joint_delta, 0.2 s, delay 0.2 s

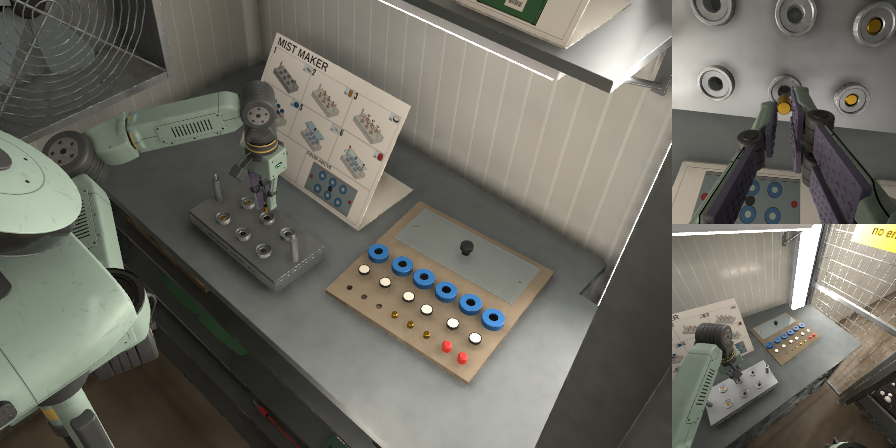R joints -73 107 73 106 68 101 135, 655 123 96, 0 0 -100, -12 99 0, 11. Torso joints 575. Camera 33 -721 1074, 49 50 -71, 71 -70 0

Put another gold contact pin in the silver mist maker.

R496493511511511487499496
